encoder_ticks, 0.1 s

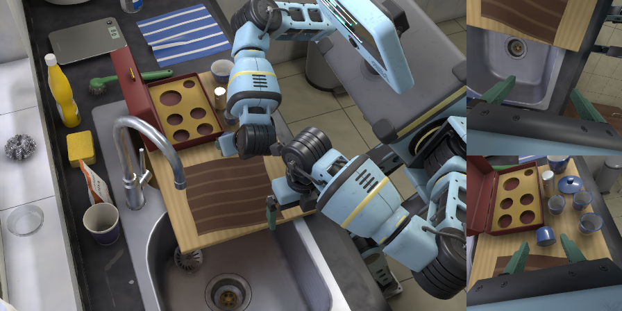R joints 153 -5 -115 83 -71 110 -19, 499 -63 66, 6 -68 -73, -100 -8 0, 62. L joints 152 52 -89 111 113 -104 -28, 456 249 150, -1 0 -100, -100 -1 1, 110. Torso joints 258. Base. Camera 784 821 1141, -20 -60 -77, -95 33 -1
3793,1995,736,2990,1235,3304,1829,62,3778,2639,1037,3309,3338,860,1734,110,258,0,0,2048

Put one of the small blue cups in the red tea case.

3780,2017,723,3028,1215,3281,1841,62,3778,2639,1037,3309,3338,860,1734,110,258,0,0,2048
